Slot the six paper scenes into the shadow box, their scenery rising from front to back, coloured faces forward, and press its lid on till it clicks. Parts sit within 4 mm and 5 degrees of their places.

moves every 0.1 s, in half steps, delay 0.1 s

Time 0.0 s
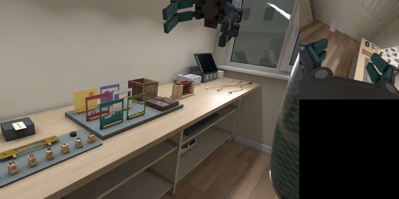C518 R521492354446551433418485555112e639406452

hold
B500500504
B500500513
B500500527
R498500498 B500500540
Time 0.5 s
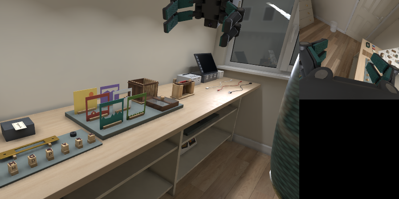C518 R521492351447551432417485553112e638406452

B500500551
R498500498 B500500560
B500500568
B500500574
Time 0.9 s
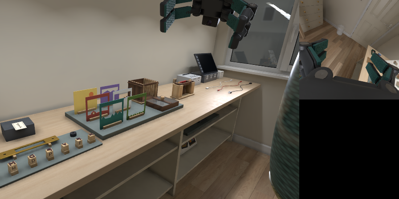C518 R520492334459551424409485539112e621405453

B500500576
R500500498 B500500575
B500500573
B500500567
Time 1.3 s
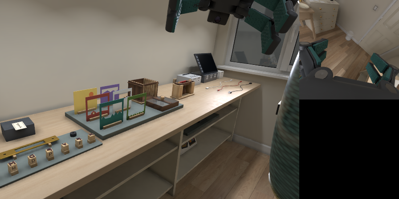C518 R523492310477551417403485518112e595405448

B500500559
B500500550
B500500539
R500500502 B500500525
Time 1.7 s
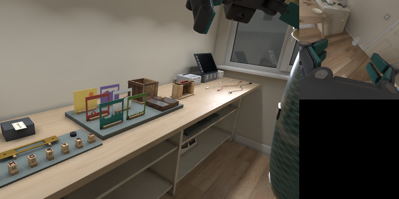C518 R529492293491551415401485501112e575405441

B500500512
hold
R500500502
hold
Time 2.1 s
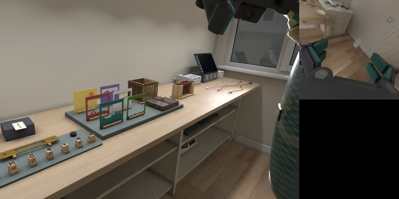C518 R530492290494551414401485498112e570406439

hold
hold
R490504518500500500460
R478510538500500498460
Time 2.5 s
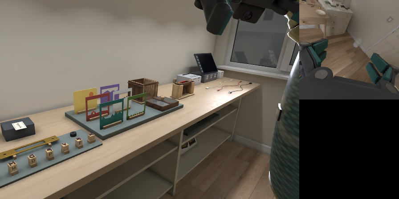C518 R530493291494551414401485498112e570406439

R464516566503502496460
R454520586505506495465
R450522594507510493500
R448524595510512492500
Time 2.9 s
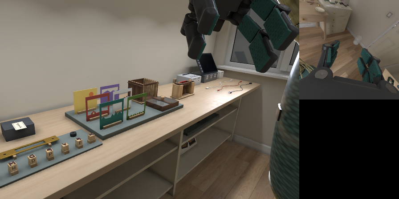C518 R522496306493553415401488501064e575406445

R446524595511512488500
R446524595513514486500
R446526595515514489500
R448524595515514489500
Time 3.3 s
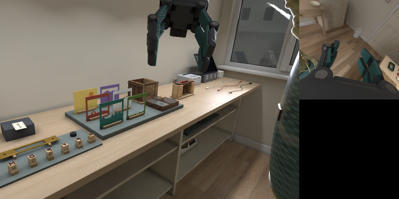C518 R511502327490560420401496509064e584401446

R447524597515514489500
R445524597517514489500
R446526595517514489500
R446526595517514489500
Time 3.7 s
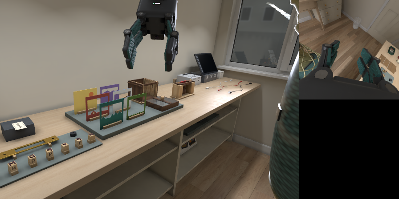C518 R499507349488568428402503519064e589397442

R446524595517514489500
R445524597517514489500
R448526595518514489500e482498468
R446526595518514491500e476500469
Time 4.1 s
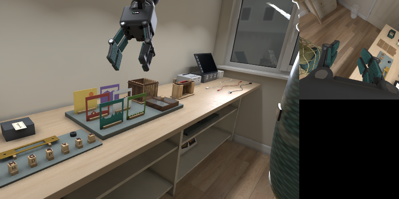C518 R488512370487576436405509529064e587395435

R445524597518514491500e470502465
R445524597518512491500
R446526595518512491500
R446524595518514491500
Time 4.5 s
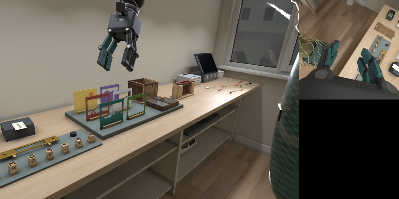C518 R477518391488584447409511539064e581396430

R448524595518514491500
R448524595520512492500
R445524597520510492500
R445526597520510492500
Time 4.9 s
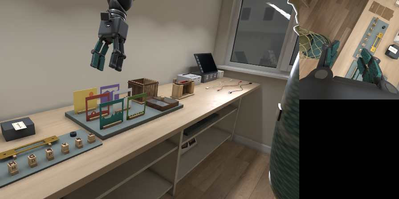C518 R466523412490591459413512549064e571400425

R445526597520512494500
R446524595520512494500
R446522593522510494500
R446524595522510494500
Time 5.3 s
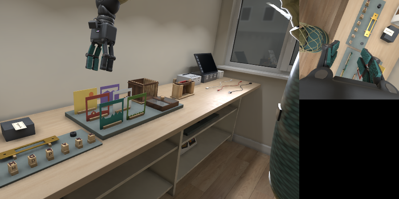C518 R455528434492596472418510557064e559408422

R446524595522510494500
R447526597522508494500e442556503
R446526595522508494500
R446526595520508494500
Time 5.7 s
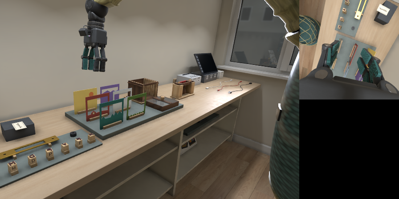C518 R444534455496599486423506563064e546419422

R447524589517508495500
R452524584515506497500
R458526575512502500500
R462526564508502502500
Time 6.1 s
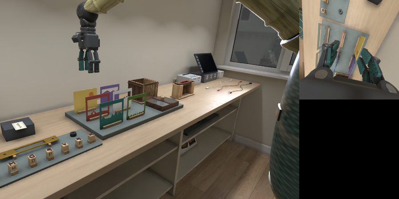C518 R434539474500600497426502567064e535434426

R469524553
R473524543502500500500
R481522533
R485520522
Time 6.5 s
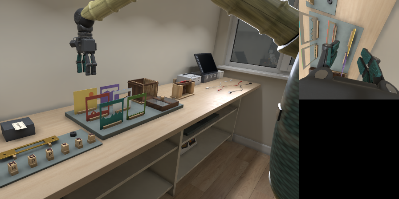C518 R428544486501600499426501568064e529446433

R492516511
R497516504
R500510500
R500504498
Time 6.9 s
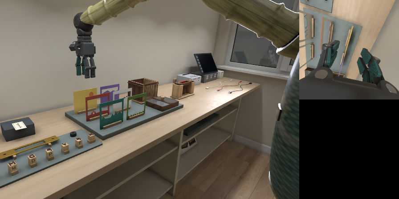C518 R427548488500600499426501568064e527451435

R500500498
hold
R500500500
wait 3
R498498498
hold
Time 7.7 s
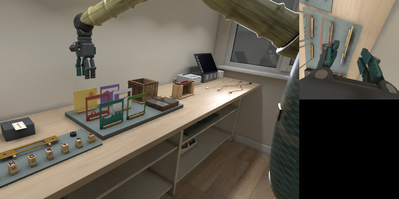C518 R427549488500600500426500568064e527451435

hold
hold
R499512496502500500466
R498526491
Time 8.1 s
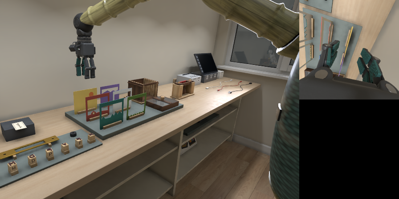C518 R426548488500600500426500568064e527451435

R497544485500498498500
R497554483
R499554485500498500500
R500542492500498500488
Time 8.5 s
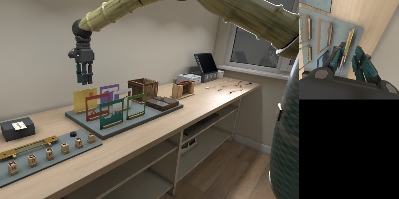C518 R426557485501600500426500567030e525455434

R501532496
R500524500
R500512500
hold
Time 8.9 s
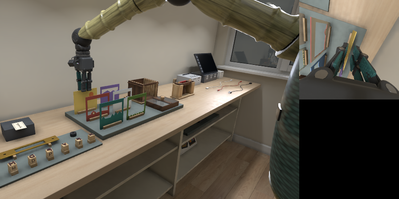C518 R426565484501600500425501566018e523459434

R500498498502500500482
hold
hold
hold
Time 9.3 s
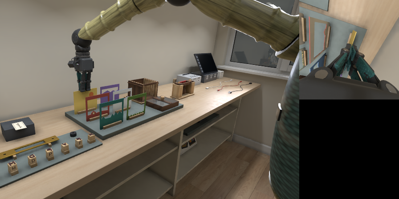C518 R426565484501600501425500566001e523459434

hold
hold
R500478500
R500452500
R500420498
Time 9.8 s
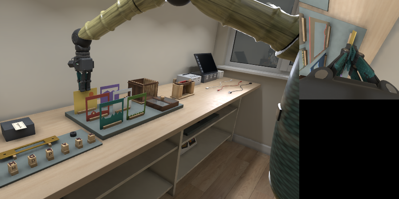C518 R426564484501600501425500566001e523458433

R500400498
R504388503
R510392510
R524406531
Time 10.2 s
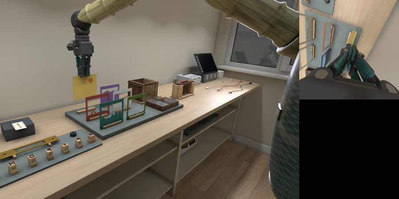C518 R426544484500600501425500566001e527449431

R542426555
R556456575e540464545
R564480585
R568494587
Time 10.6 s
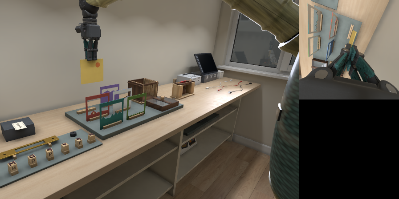C518 R434528495501600501425500566001e535439436

R568498585
R570496588500500500500
R572496588
R569498590
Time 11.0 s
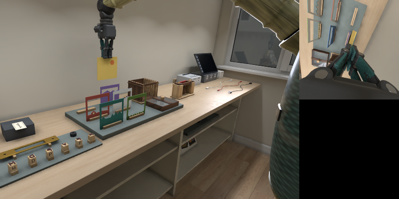C518 R449527513500600501425500566001e543435447

R568498587
R566496585
R568496585
R566496585
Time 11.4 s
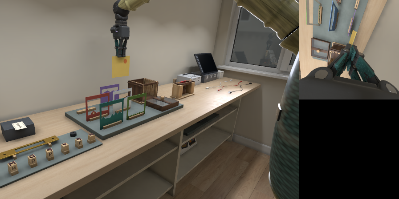C518 R464527532500600500425500566001e551433457

R562498578
R555500568
R549500561
R541504551
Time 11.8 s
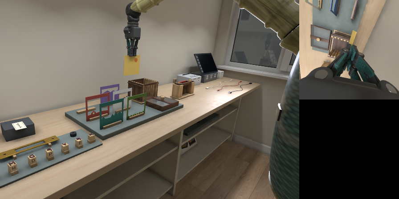C518 R478526550500600500425500566001e558434466

R532510541
R523516529
R515518517
R509518508e506506511
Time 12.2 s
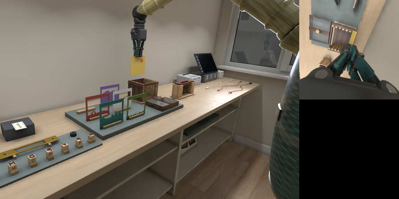C518 R486529559500600500425500566001e562436472

R504514503e504506509
R500510500
R498506498
hold
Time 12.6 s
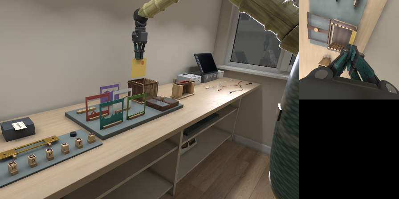C518 R487532560500600501425500566001e562438474

hold
hold
hold
R502506498
R502514498
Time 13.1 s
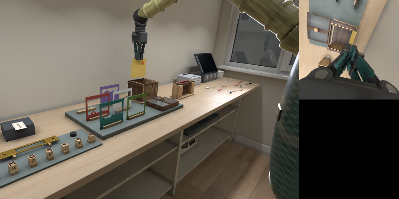C518 R487532560500600501425500566001e562438474

R502520498
R502520500
R502520500
R500524498498500500500
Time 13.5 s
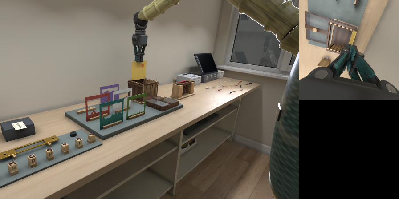C518 R487536560500600501425500566001e562439474

R500542498
R500560498
R500572498
R500570498
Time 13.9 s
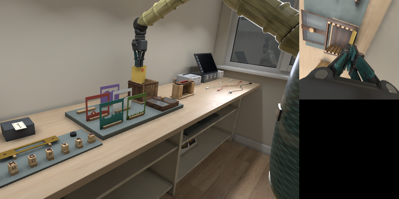C518 R487545560501600500425501566001e560443476

R500562498
R500550498
R500534498
R500520498
